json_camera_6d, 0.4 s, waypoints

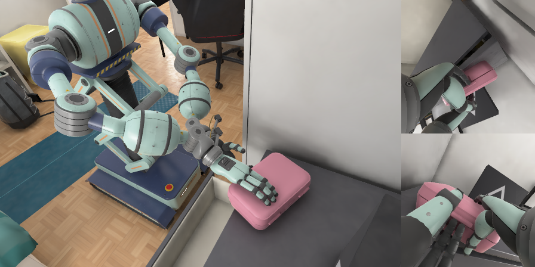R 145 166 726, 48 78 40, 57 7 -82, 96, tips -2 -2 122, 21 134 104, 4 139 105, -13 135 101. L 132 77 755, 51 6 -86, -39 -88 -29, 48, tips 15 -17 124, 21 -78 125, 4 -82 126, -12 -77 121. Camera 1385, -10 -71 -70
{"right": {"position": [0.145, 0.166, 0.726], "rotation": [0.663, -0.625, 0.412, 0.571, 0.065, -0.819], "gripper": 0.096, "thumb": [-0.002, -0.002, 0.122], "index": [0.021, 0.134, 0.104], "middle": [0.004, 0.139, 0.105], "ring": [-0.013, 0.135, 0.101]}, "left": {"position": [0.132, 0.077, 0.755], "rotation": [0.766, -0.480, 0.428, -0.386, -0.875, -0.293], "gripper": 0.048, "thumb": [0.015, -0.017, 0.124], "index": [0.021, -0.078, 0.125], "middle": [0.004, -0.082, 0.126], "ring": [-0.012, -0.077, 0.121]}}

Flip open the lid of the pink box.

{"right": {"position": [0.141, 0.176, 0.741], "rotation": [0.664, -0.622, 0.416, 0.585, 0.085, -0.806], "gripper": 0.096, "thumb": [0.001, 0.031, 0.125], "index": [0.020, 0.114, 0.115], "middle": [0.004, 0.108, 0.117], "ring": [-0.013, 0.116, 0.112]}, "left": {"position": [0.134, 0.076, 0.749], "rotation": [0.766, -0.480, 0.428, -0.387, -0.876, -0.288], "gripper": 0.035, "thumb": [0.015, -0.017, 0.124], "index": [0.021, -0.076, 0.126], "middle": [0.004, -0.072, 0.124], "ring": [-0.012, -0.077, 0.122]}}
